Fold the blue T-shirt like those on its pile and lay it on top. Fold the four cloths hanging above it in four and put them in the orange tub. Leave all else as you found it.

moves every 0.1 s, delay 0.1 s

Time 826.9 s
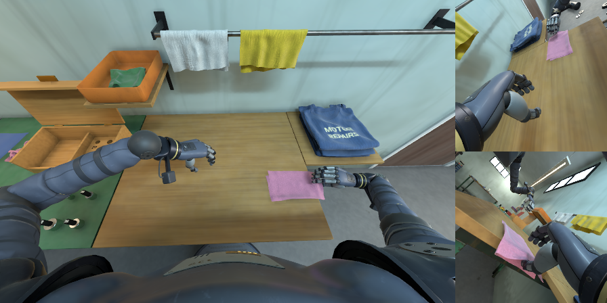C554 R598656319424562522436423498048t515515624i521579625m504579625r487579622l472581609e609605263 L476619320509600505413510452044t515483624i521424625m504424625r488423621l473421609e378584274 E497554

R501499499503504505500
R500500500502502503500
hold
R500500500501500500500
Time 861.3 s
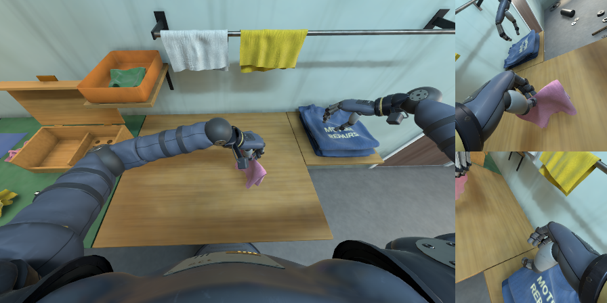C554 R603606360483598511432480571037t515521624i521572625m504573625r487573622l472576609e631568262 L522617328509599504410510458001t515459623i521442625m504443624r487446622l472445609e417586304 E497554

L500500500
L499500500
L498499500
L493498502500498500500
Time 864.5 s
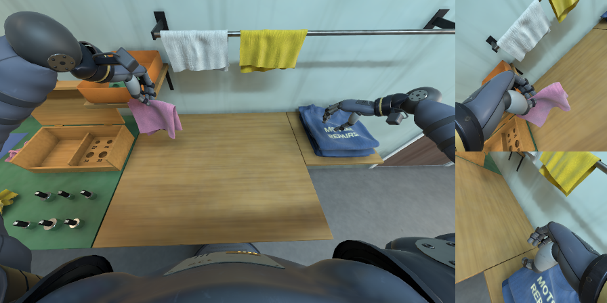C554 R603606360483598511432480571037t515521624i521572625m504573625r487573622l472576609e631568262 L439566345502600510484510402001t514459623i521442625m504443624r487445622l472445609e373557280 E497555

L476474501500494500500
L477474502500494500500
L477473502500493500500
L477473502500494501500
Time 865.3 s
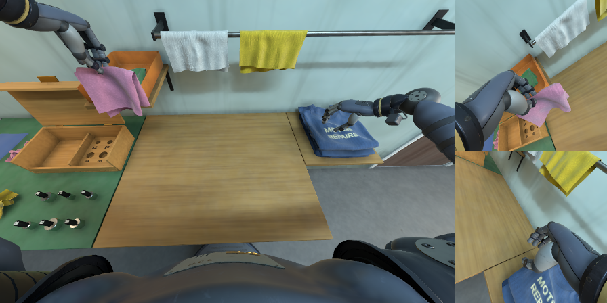C554 R603607360483598511432480571037t515521624i521572625m504573625r487573622l472576609e631568262 L418543347500600510503510401001t514459623i521442625m504443624r487445622l472445609e371548277 E497554

L473480508500495500500
L475484515500495501500
L478488522501496501500
L483492525501497500500
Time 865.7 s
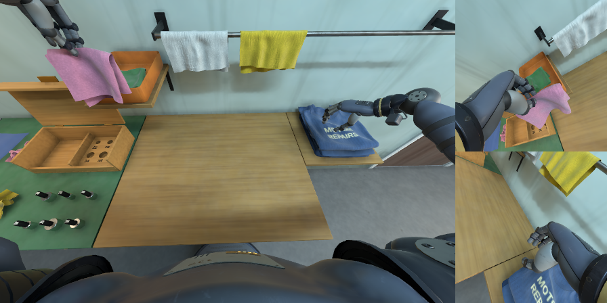C554 R603607360483598511432480571037t515521624i521572625m504573625r487573622l472576609e631568262 L407535352499600509511510401001t513459623i521442625m504443624r487445622l472445609e372544278 E497554

L487495524500498500500
L491497519
L493498512501499501500
L496499505
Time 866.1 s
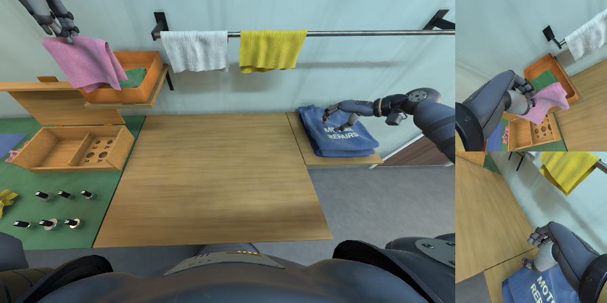C554 R603607360483598511432480571037t515521624i521572625m504573625r487573622l472576609e631568261 L402533362499600509513509401001t513459623i521442625m504443624r487445622l472445609e375542283 E497554

hold
L500500500
hold
hold
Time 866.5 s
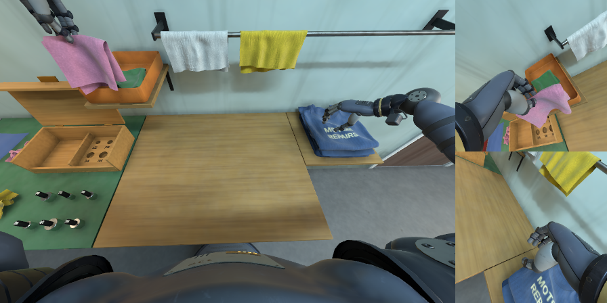C554 R603607360483598511432480571037t515521624i521572625m504573625r487573622l472576609e631568262 L401533363498599510513510401001t513459623i521442625m504443624r487445622l472445609e375542283 E497554

hold
hold
hold
hold
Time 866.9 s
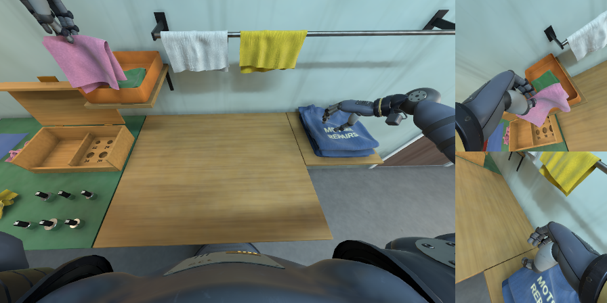C554 R603607360483598511432480571037t515521624i521572625m504573625r487573622l472576609e631568262 L401533363498599510513510401001t513459623i521442625m504443624r487445622l472445609e375542283 E497554

hold
hold
hold
hold
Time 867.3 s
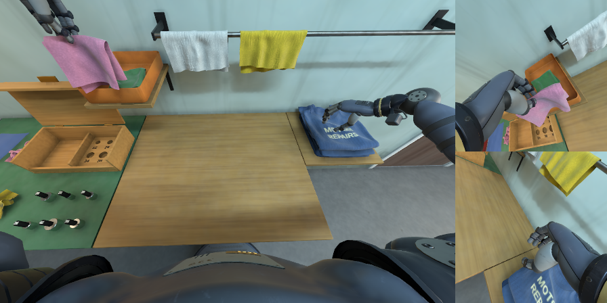C554 R603607360483598511432480571037t515521624i521572625m504573625r487573622l472576609e631568262 L401533363498599510513510401001t513459623i521442625m504443624r487445622l472445609e375542283 E497554

hold
hold
hold
hold
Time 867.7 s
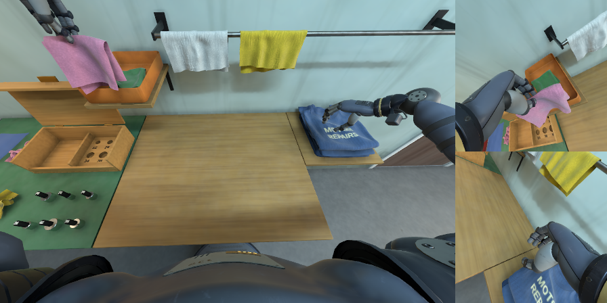C554 R603607360483598511432480571037t515521624i521572625m504573625r487573622l472576609e631568262 L401533363498599510513510401001t513459623i521442625m504443624r487445622l472445609e375542283 E497554

hold
hold
hold
hold
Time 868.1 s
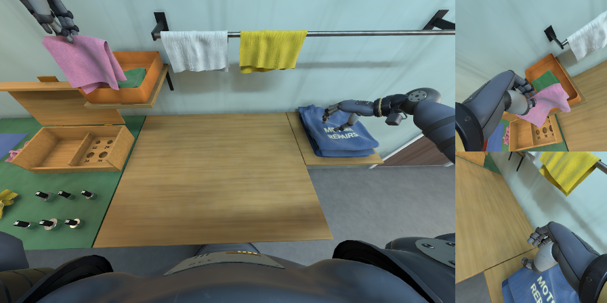C554 R603607360483598511432480571037t515521624i521572625m504573625r487573622l472576609e631568262 L401533363498599510513510401001t513459623i521442625m504443624r487445622l472445609e375542283 E497554

hold
hold
hold
hold
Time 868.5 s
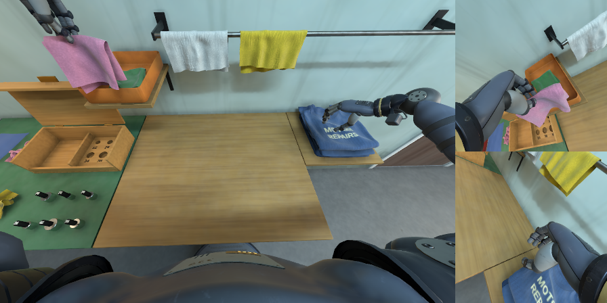C554 R603607360483598511432480571037t515521624i521572625m504573625r487573622l472576609e631568262 L401533363498599510513510401001t513459623i521442625m504443624r487445622l472445609e375542283 E497554

hold
hold
hold
hold
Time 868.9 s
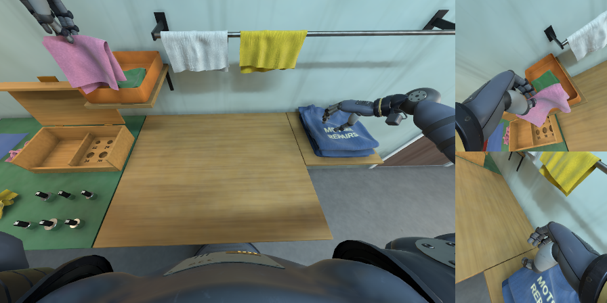C554 R603607360483598511432480571037t515521624i521572625m504573625r487573622l472576609e631568262 L401533363498599510513510401001t513459623i521442625m504443624r487445622l472445609e375542283 E497554

hold
hold
L499500503
L498500507
L498500512500501499500
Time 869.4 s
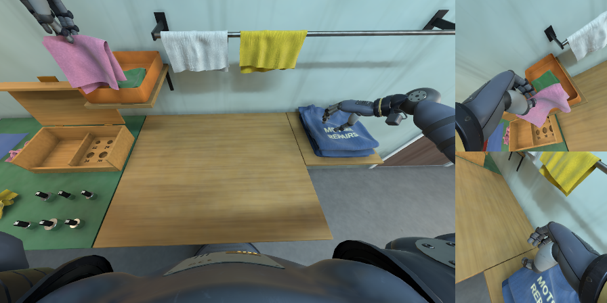C554 R603607360483598511432480571037t515521624i521572625m504573625r487573622l472576609e631568262 L401533364498599510513510401001t513459623i521442625m504443624r487445622l472445609e376542284 E497554

L497501516
L497502517500501500500
L496502516500502501500
L496503516
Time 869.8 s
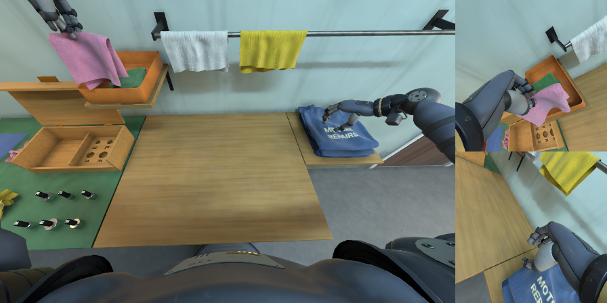C554 R603607360483598511432480571037t515521624i521572625m504573625r487573622l472576609e631568262 L400533369499599510512510401001t513459623i521442625m504443624r487445622l472445609e378541287 E497554

L495503516500501500500
L495504516500502500500
L495506515500503500500
L496509513500503500500
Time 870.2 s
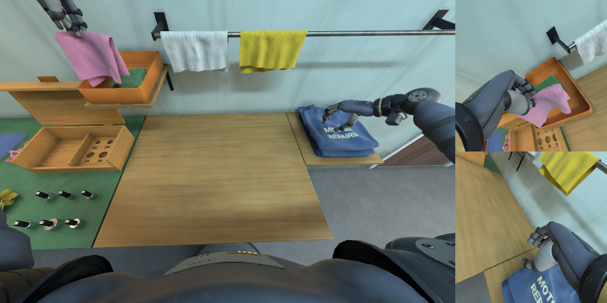C554 R603607360483598511432480571037t515521624i521572625m504573625r487573622l472576609e631568262 L398535377499600509509509401001t513459623i521442625m504443624r487445622l472445609e381541291 E497554

L496511512499503500500
L496512510498502500500e503499503
L496514509497502500500
L497514509497501500500
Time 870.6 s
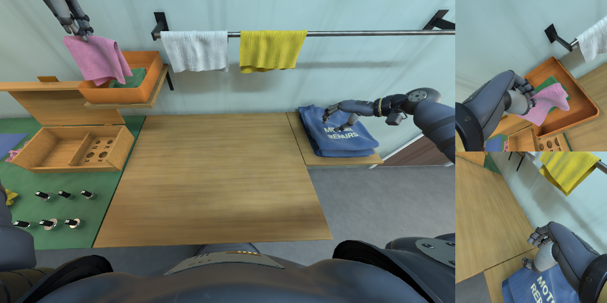C554 R603606360483598511432480571037t515521624i521572625m504573625r487573622l472576609e631568262 L396540382499600507505507400001t513459623i521442625m504443624r487445622l472445609e383541292 E497554

L499515509497501500500
L500515508497500500500
L500515507497500500500
L500513510497500500500
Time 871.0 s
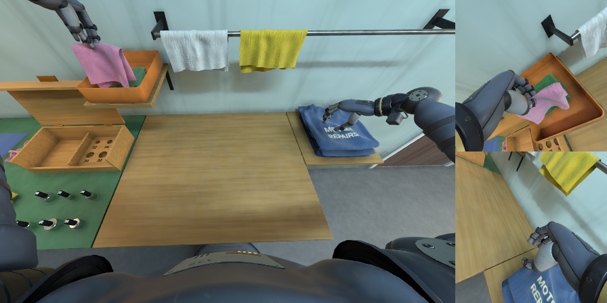C554 R603606360483598511432480571037t515521624i521572625m504573625r487573622l472576609e631567262 L396545385500600503504503400001t514459623i521442625m504443624r487445622l472445609e385542294 E497554

L499510513496500500500
L499507515496500500500
L500505517496500500500
L500503516497500500500
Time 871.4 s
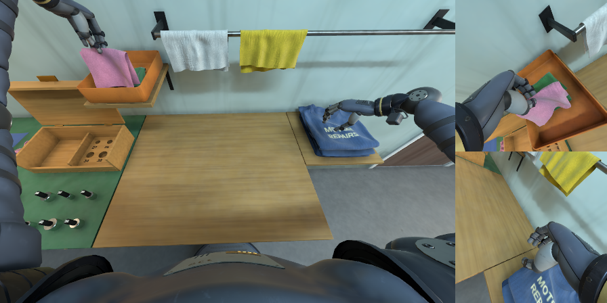C554 R603606360483598511432480571037t515521624i521572625m504573625r487573622l472576609e631567262 L395550390500600497503497400001t514459623i521442625m504443624r487445622l472445609e390540299 E497554

L499501513498500500500
L499500510498499500500
L499499507
hold
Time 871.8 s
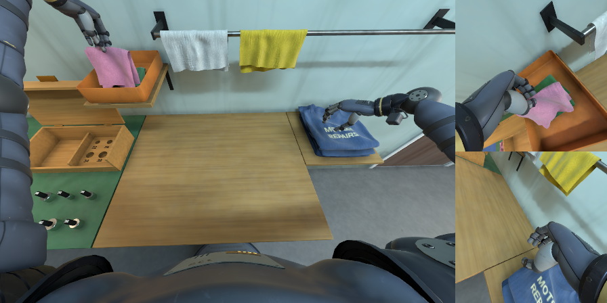C554 R603606360483598511432480571037t515521624i521572625m504573625r487573622l472576609e631567262 L395551396501600492504492400001t514459623i521443625m504443624r487445622l472445609e400535304 E497554

hold
hold
hold
hold
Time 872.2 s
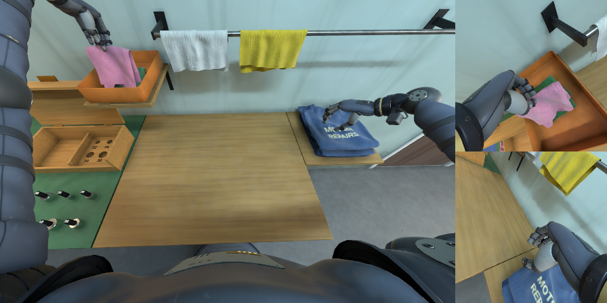C554 R603606360483598511432480571037t515521624i521572625m504573625r487573622l472576609e631567262 L395551397500600492504492400001t514459623i521443625m504443624r487445622l472445609e401534305 E497554

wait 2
L500502502
L500503505501500500500
L500505509502500500500
L500507511503500500500
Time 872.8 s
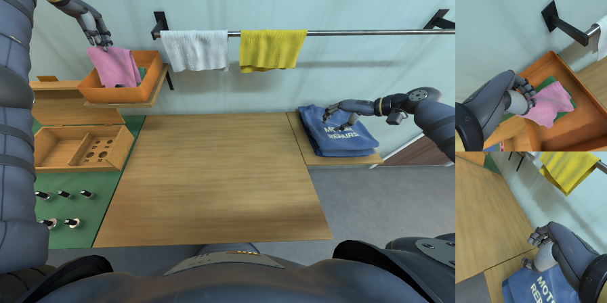C554 R603606360483598511432480571037t515521624i521572625m504573625r487573622l472576609e631568262 L395552398500600493504493400001t514459623i521443625m504443624r487445622l472445609e402534305 E497554

L500507512503500500500
L499508512503500500500
L500508511503500500500
L499509510503500501500
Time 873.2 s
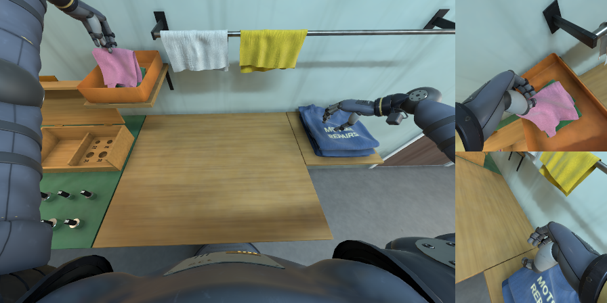C554 R603606360483598511432480571037t515521624i521572625m504573625r487573622l472576609e631567262 L395556404501600497504497400001t514459623i521443625m504443624r487445622l472445609e406534308 E497554

L499508511504500501500
L499509511504500500500
L499510510504500500500
L500510509504500500500
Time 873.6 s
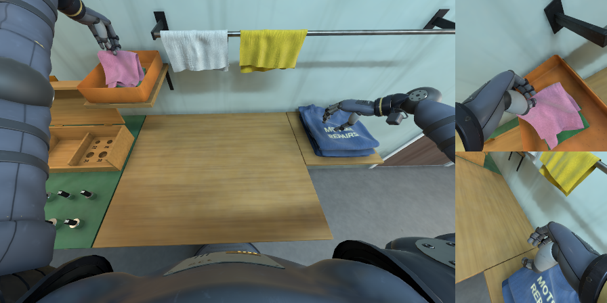C554 R603606360483598511432480571037t515521624i521572625m504573625r487573622l472576609e631567262 L395559408500600502504502400001t514459623i521443625m504443624r487445622l472445609e408535309 E497554

L500510509504500500500
L499511509504500500500
L500511509503500500500
L500512508503500500500
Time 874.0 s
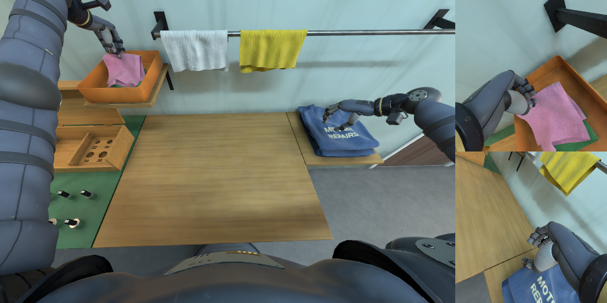C554 R603606360483598511432480571037t515521624i521572625m504573625r487573622l472576609e631567262 L394564413500600508504508400001t514459623i521442625m504443624r487445622l472445609e410538310 E497554

L500511508504500500500
L498512508504500500500
L499512507504500500500
L500513506504500501500
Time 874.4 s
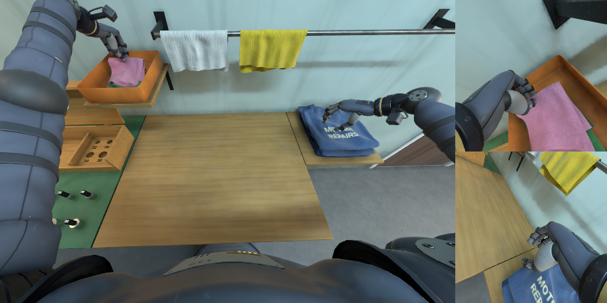C554 R603606360483598511432480571037t515521624i521572625m504573625r487573622l472576609e631567262 L394569416500599513504513401001t514459623i521442625m504443624r487445622l472445609e410541310 E497554

L499511505503500501500
L500510504502500500500
L501508503
L500506501501500500500
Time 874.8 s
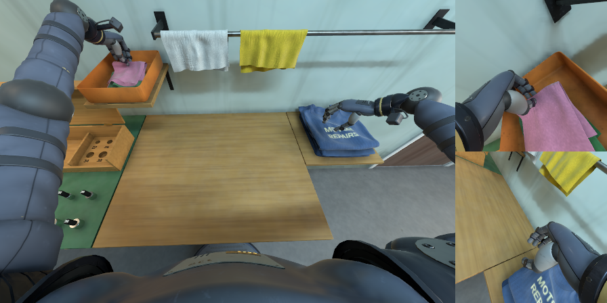C554 R603606360483598511432480571037t515521624i521572625m504573625r487573622l472576609e631567262 L394574418499599517504517402001t514459623i521442625m504443624r487445622l472445609e408545310 E497554

hold
hold
hold
hold
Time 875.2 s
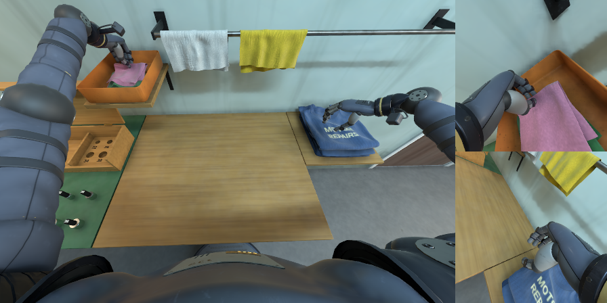C554 R603606360483598511432480571037t515521624i521572625m504573625r487573622l472576609e631568262 L394575419499598518504518402001t514459623i521442625m504443624r487445622l472445609e408547310 E497554

L500499501
L500499502t503493498i499505499m500502500r500499500l500498500
L500498502t502505501i499498500m500496501r500493500l500493500
L500498502t501509501i500496500r501492499l499491500
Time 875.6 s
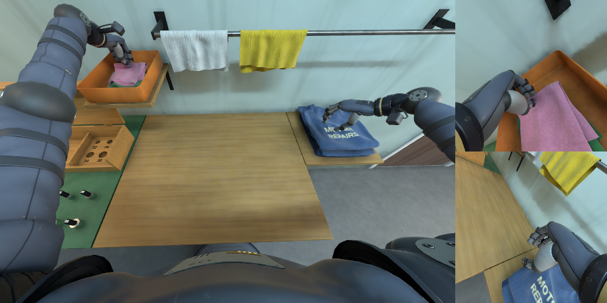C554 R603606360483598511432480571037t515521624i521572625m504573625r487573622l472576609e631568262 L394575419499598518504518402001t514459623i521442625m504442625r487445622l472445609e409545310 E497554

L500498502t501517501i500488500m500488500r501490499l499488500
Lt500514501m500491500r500490500l500491500
Li500493500l501492500
L499500500t500503500l501496500
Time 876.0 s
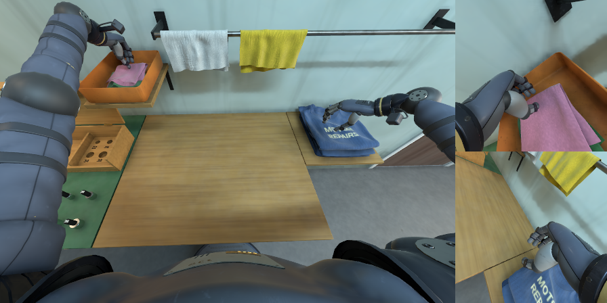C554 R603606360483598511432480571037t515521624i521572625m504573625r487573622l472576609e631567262 L394574420499598518503518402028t515475624i521431625m504431625r488432622l472431609e412542312 E497554

Lr500499500
hold
hold
hold
L500495500501500500500i500499500m500499500r500499500l500499500
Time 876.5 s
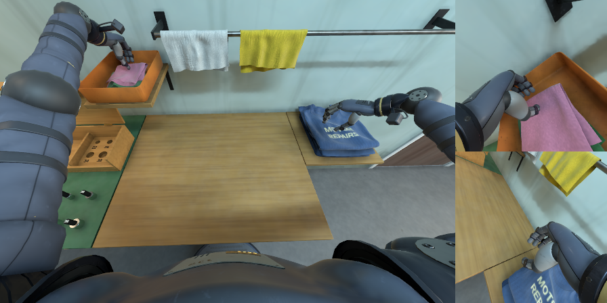C554 R603606360483598511432480571037t515521624i521572625m504573625r487573622l472576609e631567262 L394574420499598518504518402030t515476624i521431625m504431625r487430622l472428609e413542312 E497554

L500489499t500502500i500498500m500498500r500498500l500498500
L499482496501500500500l500498500
L500478493501500500500m500498500r500498500l500498500
L501478489i500499500
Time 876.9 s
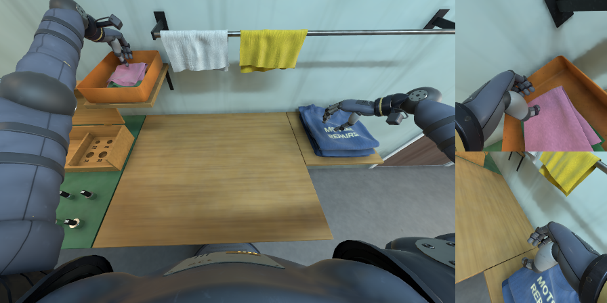C554 R603606360483598511432480571037t515521624i521572625m504573625r487573622l472576609e631567262 L394570420499598519504519402033t515477624i521429625m504429625r487429622l472427609e410542311 E497554

L501480485t500501500e474504487
L501482482
L502483480
L502485480
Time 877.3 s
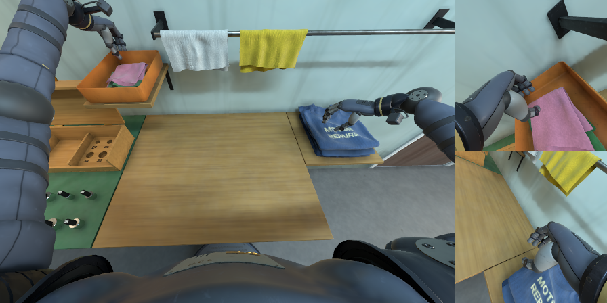C554 R603606360483598511432480571037t515521624i521572625m504573625r487573622l472576609e631567262 L395560413499598520504520402035t515478624i521428625m504428625r487427622l472426609e397544304 E497554

L503486479
L504487479
L504487479
L504488478
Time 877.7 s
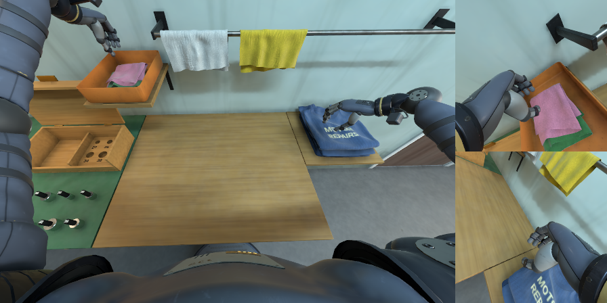C554 R603606360483598511432480571037t515521624i521572625m504573625r487573622l472576609e631567262 L396555405499598520504520402035t515478624i521428625m504428625r487427622l472426609e391546300 E497554

L505489477
L505490477
L506491478
L506494479
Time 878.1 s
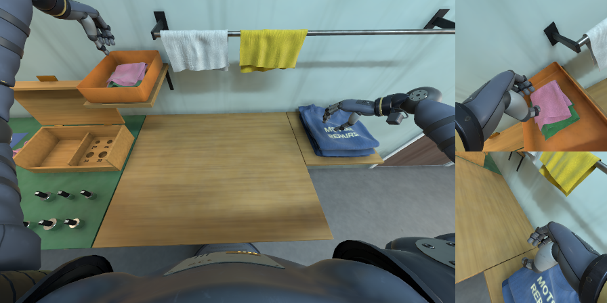C554 R603606360483598511432480571037t515521624i521572625m504573625r487573622l472576609e631567262 L398550395499598520504520402035t515478624i521428625m504428625r487427622l472426609e384547294 E497554

L505496482
L503497486
L502497491
L501499495
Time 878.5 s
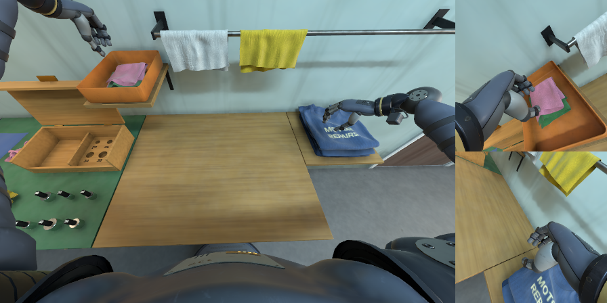C554 R603606360483598511432480571037t515521624i521572625m504573625r487573622l472576609e631567262 L400548387499598520504520402035t515478624i521428625m504428625r487427622l472426609e380548290 E497554

hold
hold
hold
R500498500 L500498500e499496498
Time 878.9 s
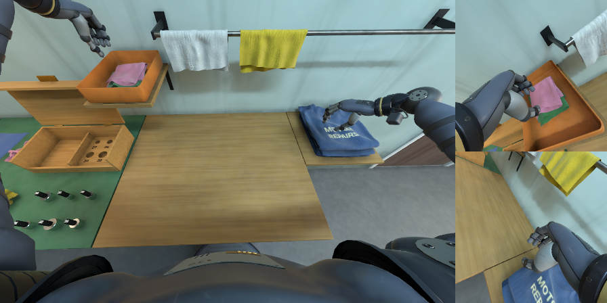C554 R603606360483598511432480571037t515521624i521572625m504573625r487573622l472576609e631567262 L401547386499598519504519402035t515478624i521428625m504428625r487427622l472426609e379548289 E497554

R500493500e500494500 L500493500e499491498
R500487500e500487500 L500486500e499486499
R500481499e500481500 L500481500e500482500
R500476499e500478500 L500476499e500478500
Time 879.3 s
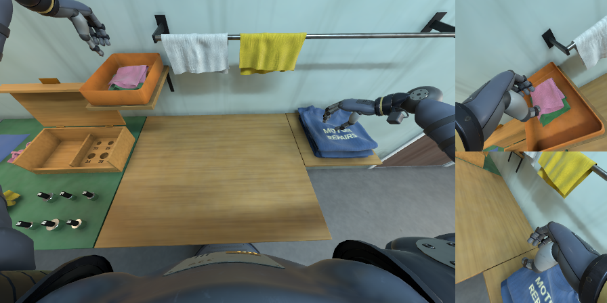C554 R603606360483598511432480571037t515521624i521572625m504573625r487573622l472576609e631568262 L401547386499598520504520402035t515478624i521428625m504428625r487427622l472426609e379548289 E497555

R500473500e500477500 L500473499e501476501
R500475500e500477501 L500475500e500477501
R500477500e500477500 L500478500e500478500
R500478500e500477500 L500478500e500478500
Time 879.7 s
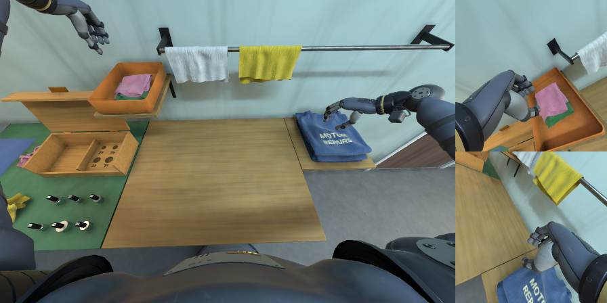C554 R603604360483598511432480571037t515521624i521572625m504573625r487573622l472576609e631568262 L401546386499598519504520402035t515478624i521428625m504428625r487427622l472426609e380548289 E497554

R500477500e500477500 L500477500e500477500
R500477499e500478500 L500477500e500477500
R500478499e500478500 L500478500e499478499
R499479500e500478500 L500478500e499478499
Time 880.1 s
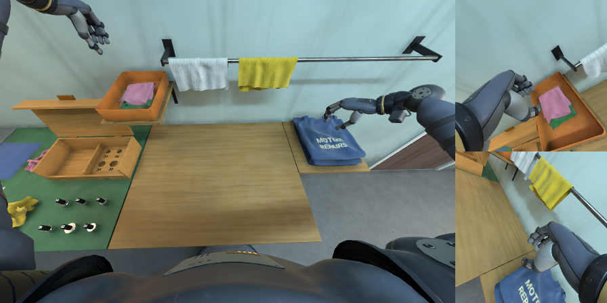C554 R603604360483598511432480571037t515521624i521572625m504573625r487573622l472576609e631567262 L401546386499598519504519402035t515478624i521428625m504428625r487427622l472426609e380547289 E497554

R499479500e500478500 L500479500e499479499
R500480500e500479500 L500481500e499480499
R500485500e500481500 L500485500e498483498
R500492500e500488500 L500492500e498490498
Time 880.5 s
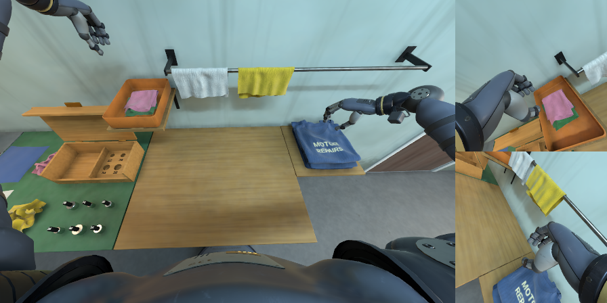C554 R602605360483598511432480571037t515521624i521572625m504573625r487573622l472576609e631567262 L401547386499598520504520402035t515478624i521428625m504428625r487427622l472426609e379547289 E497554

Le500497500
hold
L500499500
hold
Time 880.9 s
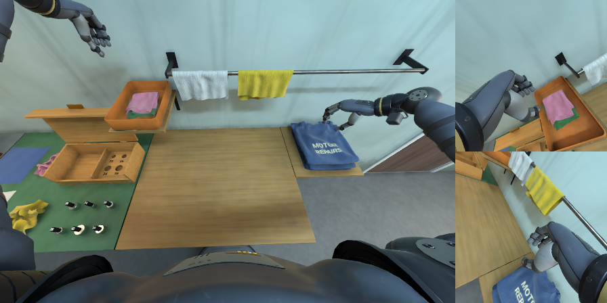C554 R602606360483598511432480571037t515521624i521572625m504573625r487573622l472576609e631567262 L401547386499598519504519402035t515478624i521428625m504428625r487427622l472426609e379547289 E497554

hold
R498495500500501500500 L508499498501501499500
R496491502500502500500 L518500497
R494488504500503501500 L529501497500503498500
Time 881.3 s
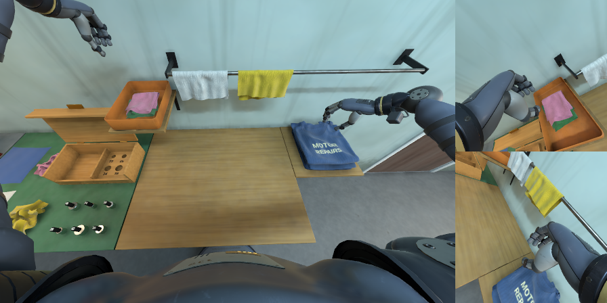C554 R602604361483598511433480572037t515521624i521572625m504573625r487573622l472576609e631567262 L404547386500598520503520402035t515478624i521428625m504428625r487427622l472426609e380548289 E497554

R491485505499504501500 L537501497500504498500
R490483506499505501500 L540501497500504498500
R490483506499505501500 L540502497500503497500
R489483507500505500500 L540503498500503497500
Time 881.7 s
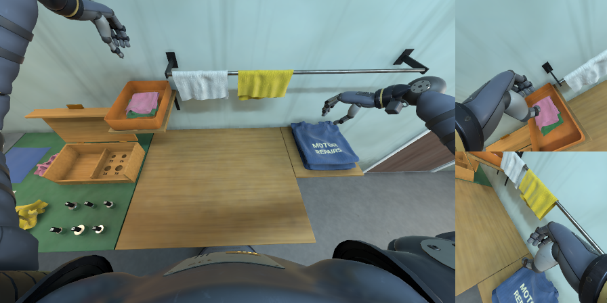C554 R598597363482598511438480576037t515521624i521572625m504573625r487573622l472576609e631566264 L421548384505598520498520402035t515478624i521428625m504428625r487427622l472426609e383549293 E497554

R489483507500505500500 L540503499500503498500
R488483508500505501500 L541503499500503498500e513499512
R488484509500506501500 L541503500e514497513
R488484509500506500500 L541504500500502499500
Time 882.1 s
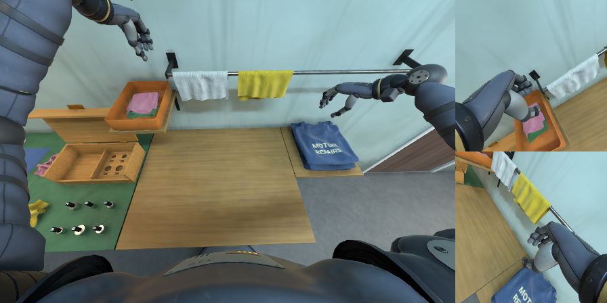C554 R593592366482598512444480580037t515521624i521572625m504573625r487573622l472576609e630566266 L437550384508598520495520402035t515478624i521428625m504428625r487427622l472426609e387550297 E497554

R488484509500506500500 L540504501
R487483510500506500500 L540503502
R487485509500506500500 L539504502
R490488507500505500500 L529503501
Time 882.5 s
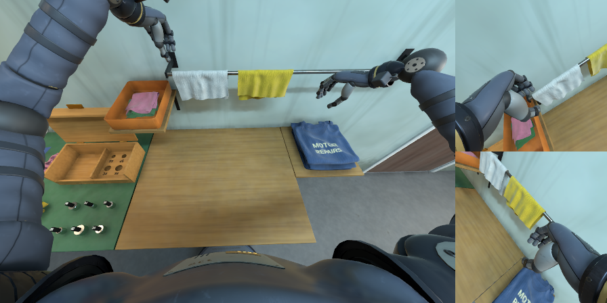C554 R588584370484598513452480585037t515521624i521572625m504573625r487573622l472576609e628565271 L454551384509598520494520402035t515478624i521428625m504428625r487427622l472426609e395549303 E497554

R493492504500503500500 L519502501
R492492504501501500500e495504507 L513502501
R485486506503498498500e481525521 L512502501
R486487506502500498500e464549532 L513502501
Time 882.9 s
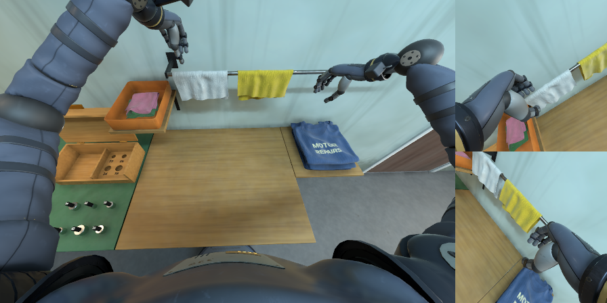C554 R584580373485598515455480587037t515521624i521572625m504573625r487573622l472576609e626567275 L463552385509598520494520402035t515478624i521428625m504428625r487427622l472426609e401549307 E497554

R498498503499505501500e455558530 L516503502
R500498505498508502500e456542528 L525504504
R493490509499508501500e454525533 L536505505501500500500
R486483512500508500500e453513535 L541507505
